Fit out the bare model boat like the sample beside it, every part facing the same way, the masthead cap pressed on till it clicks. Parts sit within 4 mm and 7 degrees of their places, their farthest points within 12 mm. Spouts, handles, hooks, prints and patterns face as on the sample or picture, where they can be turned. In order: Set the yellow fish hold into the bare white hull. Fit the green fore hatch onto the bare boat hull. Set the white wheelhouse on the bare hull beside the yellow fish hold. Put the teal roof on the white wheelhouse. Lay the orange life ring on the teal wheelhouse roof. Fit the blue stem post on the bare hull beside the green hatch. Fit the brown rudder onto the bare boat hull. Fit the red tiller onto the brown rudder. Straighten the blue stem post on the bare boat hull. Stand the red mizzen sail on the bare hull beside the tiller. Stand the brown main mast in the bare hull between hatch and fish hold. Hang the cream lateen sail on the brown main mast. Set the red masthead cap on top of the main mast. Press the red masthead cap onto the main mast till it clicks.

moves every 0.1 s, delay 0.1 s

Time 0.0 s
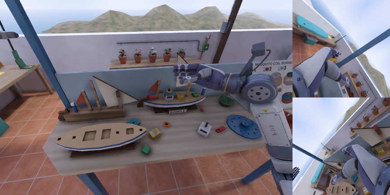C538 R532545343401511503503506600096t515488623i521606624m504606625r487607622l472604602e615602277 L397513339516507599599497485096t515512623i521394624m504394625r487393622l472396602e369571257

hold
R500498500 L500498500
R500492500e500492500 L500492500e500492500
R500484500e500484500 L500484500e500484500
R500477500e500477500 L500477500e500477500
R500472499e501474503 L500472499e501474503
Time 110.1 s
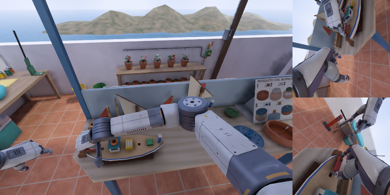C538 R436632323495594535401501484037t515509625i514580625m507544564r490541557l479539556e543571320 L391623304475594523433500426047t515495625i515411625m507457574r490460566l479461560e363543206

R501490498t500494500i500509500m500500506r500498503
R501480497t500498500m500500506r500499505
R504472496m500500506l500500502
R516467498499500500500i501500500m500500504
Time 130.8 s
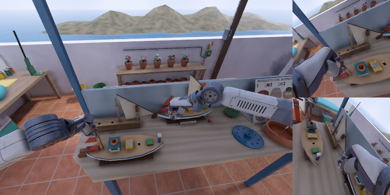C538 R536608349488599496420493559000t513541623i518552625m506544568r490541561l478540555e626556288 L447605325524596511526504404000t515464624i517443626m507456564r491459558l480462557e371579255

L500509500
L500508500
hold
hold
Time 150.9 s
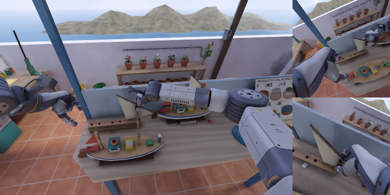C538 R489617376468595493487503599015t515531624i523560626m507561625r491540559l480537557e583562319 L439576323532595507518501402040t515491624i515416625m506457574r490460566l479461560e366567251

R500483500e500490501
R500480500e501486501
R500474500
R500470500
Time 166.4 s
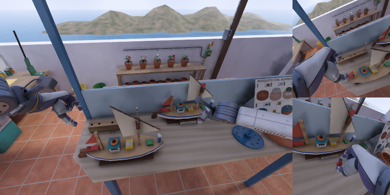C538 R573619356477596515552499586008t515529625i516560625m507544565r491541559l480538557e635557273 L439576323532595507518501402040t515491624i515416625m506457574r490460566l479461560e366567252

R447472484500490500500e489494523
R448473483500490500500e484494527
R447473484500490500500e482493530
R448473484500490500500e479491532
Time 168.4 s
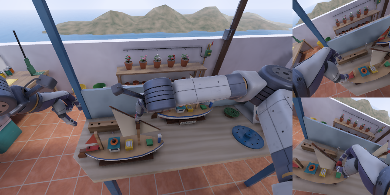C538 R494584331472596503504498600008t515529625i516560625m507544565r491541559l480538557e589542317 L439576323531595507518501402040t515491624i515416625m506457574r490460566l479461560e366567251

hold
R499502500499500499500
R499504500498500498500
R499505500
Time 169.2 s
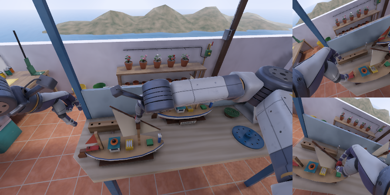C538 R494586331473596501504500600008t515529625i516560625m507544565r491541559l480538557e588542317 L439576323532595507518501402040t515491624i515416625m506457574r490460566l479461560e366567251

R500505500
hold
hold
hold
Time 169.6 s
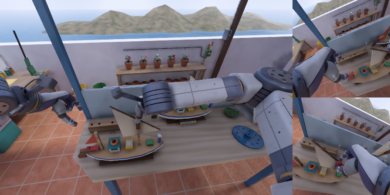C538 R494588331473596501504500600008t514529625i516560625m507544565r491541559l480538557e588543317 L439576323532595507518501402040t515491624i515416625m506457574r490460566l479461560e366567251

Rt501507498i501492497l500499501
R499500500t500502499i500497499l500500501
Rt500499500i500501500l500501500
Rt500497500i500504500l500501499
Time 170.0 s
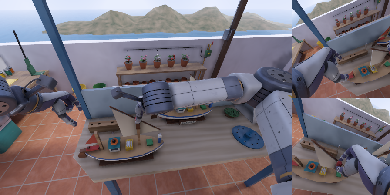C538 R493588331473596501504500600009t514528625i516560625m507544565r491541559l479538557e588543317 L439576323532595507518501402040t515491624i515416625m506457574r490460566l479461560e366567251

R500497500500500499500t500496500i500505500
R500495500500500497500t500493500i499510500m500499504r500499503l500500501
R499492500500500495500t501496500m500499505r500498503l500500502
R498490499499500492500t501499500m499500506r500499506
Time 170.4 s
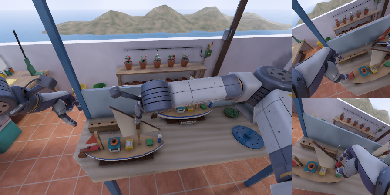C538 R493587331476597501504500600019t514522625i516568625m507543567r491540560l479538557e587542317 L439576323532595507518501402040t515491624i515416625m506457574r490460566l479461560e366567251

R498488499499500490500m499500505l500500501
R498488499499500489500m500500504r499501503l500500501
R498491499500500491500
R499493499500500494500r500500501
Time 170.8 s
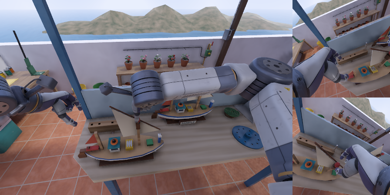C538 R493582330488599500504500600020t515522625i515572625m506543573r490540565l479538559e581537319 L439576323532595507518501402040t515491624i515416625m506457574r490460566l479461560e366567251

Rr500500501
hold
hold
Rl500501501
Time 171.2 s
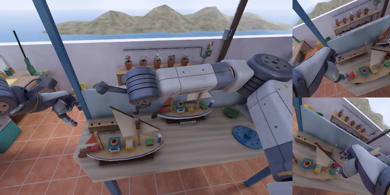C538 R493581330492600500504500600020t515522625i515572625m507543574r490540566l478538559e578535319 L439576323532595507518501402040t515491624i515416625m506457574r490460566l479461560e366567251

R499500500
Rt500506500i500496500
R500501500
R500502501t500506500i500496500
Rt500505500i500496500
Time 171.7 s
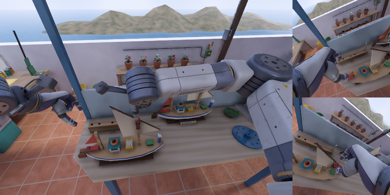C538 R493581330492600500504500600015t515526625i515569625m507543574r490540566l478539560e578535319 L439576323532595507518501402040t515491624i515416625m506457574r490460566l479461560e366567251

R500502501t500505500i500496500
R500502500t500504500i500496500
R500502500t500505500i500496500
R500502500t500505500i500496500
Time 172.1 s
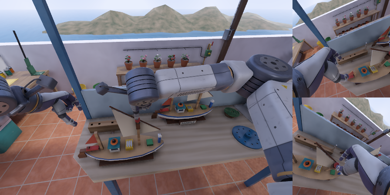C538 R493582330492600500504500600007t515532625i516564625m507543574r490540566l478539560e578535319 L439576323532595507518501402040t515491624i515416625m506457574r490460566l479461560e366567251

R500502500t500505500i500496500
R500502500t500505500i500495500
R500502500t500505500i501495500
Rt500505500i501495500
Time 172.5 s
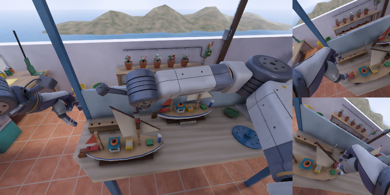C538 R493583330492600500504500600000t515538625i516559625m507543574r490540566l478539560e578536319 L439576323532595507518501402040t515491624i515416625m506457574r490460566l479461560e366567251

R500502500i501495500
Ri500495500
R500502501t500504499i500496499
R500503501t501515494i502485494m500500499r500500498l501500498
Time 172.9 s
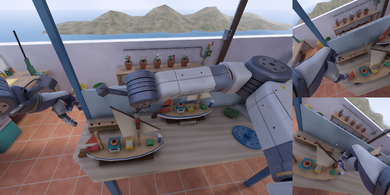C538 R493583330492600500504500600000t515542625i516555626m507543574r490540566l478539560e578536319 L439576323532595507518501402040t515491624i515416625m506457574r490460566l479461560e366567251

R500505501t500509497i501492497m500500497r500500497
R501506500t501511496i502490496r500500497l501500497
R501508501t502523490i504478490m500500497r500500497
R500511501t504534482i507467481m500500497r500500497l500500498
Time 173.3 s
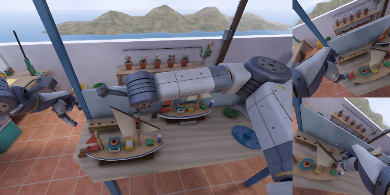C538 R493584331492600501504500600000t515543625i516553626m507543571r490540563l479539558e578537320 L439576323532595507518501402040t515491624i515416625m506457574r490460566l479461560e366567252

R500513502t504532484i506470483m500500497r500500497l500500498
R500515501t503526488i505474487m500500497r500500497l500501498e500504501
R501516501t503521492i504479491m500500497r500501498l500501498
R501516501t502515495i503485494m500501498
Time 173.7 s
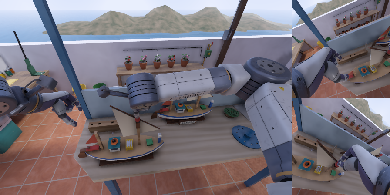C538 R493585332491600502504499600000t515544624i516553626m507543567r490540560l479540555e579537320 L439576324532595507518502402040t515491624i515416625m506457574r490460566l479461560e366567252

Rt501509497i502490496m500501501r500501500
Rt501507498i501491497m500500503r500501502l501500501
Rl501499502
R501516501m500500502r500500502
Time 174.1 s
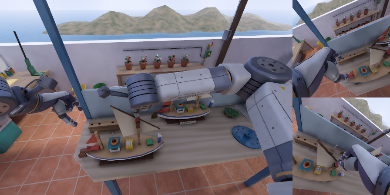C538 R493585332491600502504498600000t515546624i517555626m507544567r490541560l479541554e579537320 L439576324532595507518502402040t515491624i515416625m506457574r490460566l479461560e366567252

Rm500500502
R501515501r500500501l500500501
R501510501
R501505501
R500501501
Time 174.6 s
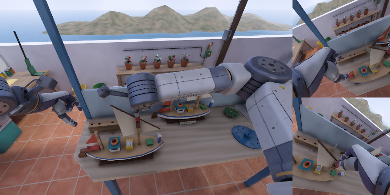C538 R493584332491600501504499600000t514546624i516555626m507544570r490541562l479540556e579537320 L439576324532595507518502402040t515491624i515416625m506457574r490460566l479461560e366567252

R500497500
R500493498t501506497
R500490496t501508496i502489496
Rt501510496i502488496
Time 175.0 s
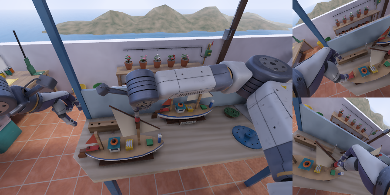C538 R493582331492600500504500600000t514544625i516554626m507544570r490541562l479540556e579536319 L439576323532595507518501402040t515491624i515416625m506457574r490460566l479461560e366567251

R500497498t502512495i502487495m500500499l500500499
Rt502513495i502487495r500500499
Rt502514495i503486494m500500499
Rt502515494i503485494m500500499
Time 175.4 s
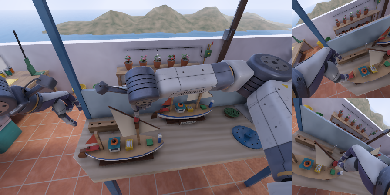C538 R493581330492600500504500600000t514544624i516553626m507544569r490541561l478540556e578535319 L439576323532595507518501402040t515491624i515416625m506457574r490460566l479461560e366567251

Rt502512495i502488495
R500502501500500502500t501499498i499499498m500500502r500500502l501500502
R500504502500500506500t500484500i498513500m500500505l500500502
R500506502501500509500t500480500i498518500
R500506502501500511500r499500502l500500502
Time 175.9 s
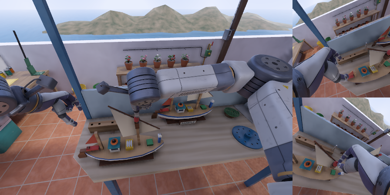C538 R493582330489599500504500600000t515539623i517556625m507543571r490541563l479540557e580536319 L439576323532595507518501402040t515491624i515416625m506457574r490460566l479461560e366567251

R499506502501500511500i499507500
R500508502501500508500t500498500r500500502
R500511501501500505500e507507498
R500513500r500499501l500499501
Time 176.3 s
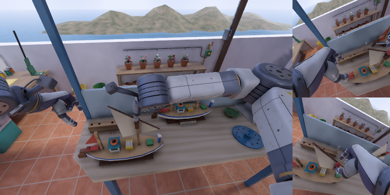C538 R492584331476597502504499600019t515523624i515571625m507544574r490541565l478540559e585541318 L439576323532595507518501402040t515491624i515416625m506457574r490460566l479461560e366567251

R499512500500500501500
R500509500
hold
hold
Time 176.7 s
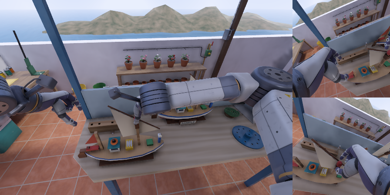C538 R492588331474596502504499600019t515523624i515571625m507544574r490540566l478539560e586543318 L439575323532595507518501402040t515491624i515416625m506457574r490460566l479461560e366567251

hold
Rt500504500i500496500
hold
Ri500496500
Rt500503500i500496500
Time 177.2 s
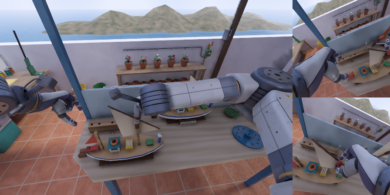C538 R492589331474596502504499600015t515526624i515568625m507544574r490540566l478539560e587543318 L439575323532595507518501402040t515491624i515416625m506457574r490460566l479461560e366567251

Rt500503500i500496500
Ri500496500
Rt500503500i500496500
Rt500503500i500495500
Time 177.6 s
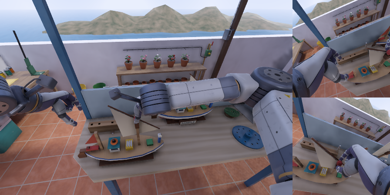C538 R492589331474596502504499600009t515529624i515564626m507544574r490540566l478539560e586543318 L439575323532595507518501402040t515491624i515416625m506457574r490460566l479461560e366567251

Rt500501500i500497499
Rt501506498i501493497m500500499r500500498l501501498
Rt501511497i502490496m500500497r500500497
Rr500500497l501501497
Rt501511497i502490497m500500497r500500497
Ri501490497m500500497r500500497l501500498
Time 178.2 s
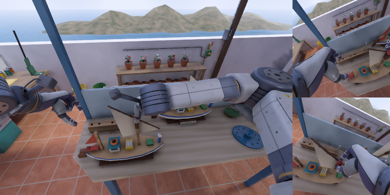C538 R492589331474596502504499600007t515530624i516561625m507544571r490540563l479540557e586543318 L439576323532595507518501402040t515491624i515416625m506457574r490460566l479461560e366567251

Rm500500497r500500497l500500498
Rm500500497r500500497l500500498
hold
Rm500500497r500501497l500501498
hold
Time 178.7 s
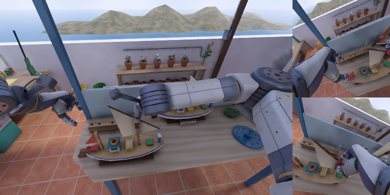C538 R492589331474596502504499600007t515531624i515561625m507544567r490540559l479540554e586543318 L439576323532595507518501402040t515491624i515416625m506457574r490460566l479461560e366567251

R502498500m500500497l500501498
R503497500
R504497500m500501498r500501499l500501499
R504498499
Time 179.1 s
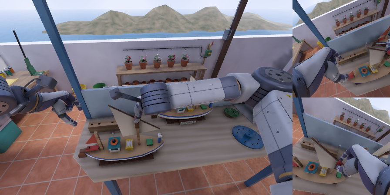C538 R493588331474596502504499600007t515531624i515561625m507544564r490541557l478541552e587543318 L439576323532595507518501402040t515491624i515416625m506457574r490460566l479461560e366567251

hold
Rr500502499
hold
hold
R499502500
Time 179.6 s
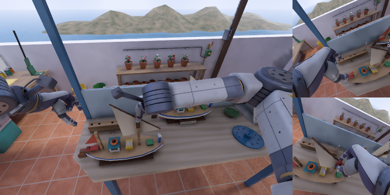C538 R494588331474596502504499600007t515531624i515561625m507545563r490543556l478542551e588543317 L439576323532595507518501402040t515491624i515416625m506457574r490460566l479461560e366567251

R500503500
R500504500500501500500
R500502500500502500500
R500501500500504500500
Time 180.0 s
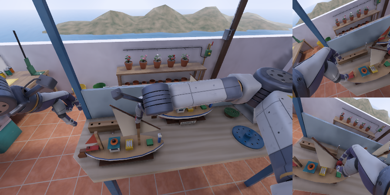C538 R494589331474596502505499600007t515531624i515561625m507545563r490543555l478542551e588543317 L439576323532595507518501402040t515491624i515416625m506457574r490460566l479461560e366567251

R500500500500506500500
R500500500500507500500
R500500500500505500500
R500500500500503500500
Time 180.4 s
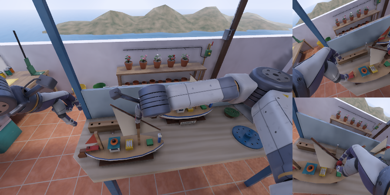C538 R494589331474596504513499599007t515531624i515561625m507545563r490543555l478542551e586543318 L439576323532595507518501402040t515491624i515416625m506457574r490460566l479461560e366567251

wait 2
Rt501508498i501492498
R500500501t500503499i500497499
Rt500499500i500501500
R500499501t500497500i500503500
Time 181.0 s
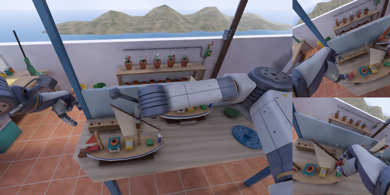C538 R494589331474596505514499599008t514530624i515562625m507545563r490543555l478542551e585543318 L439576323532595507518501402040t515491624i515416625m506457574r490460566l479461560e366567252

R500496500t500495500i500505500
R501490500t501483500i500518500m500499505r500498504l501498503
R503480500t501477500i500524500m500499506l500499503
R508472500i500519500m499500506r500498507l501498505
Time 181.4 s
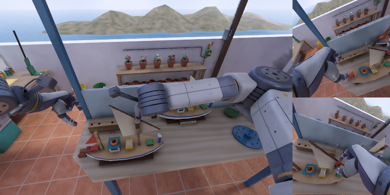C538 R494587331474596505514499599020t514523624i515570625m507545564r490543557l478541552e585543318 L439576323532595507518501402040t515491624i515416625m506457574r490460566l479461560e366567251

R522471502m499500506r500500504l500499503e523484488
R538475504t500497500m500500505r500500502l500500503
R551482506m500499504r500500502l500500502
R557487507
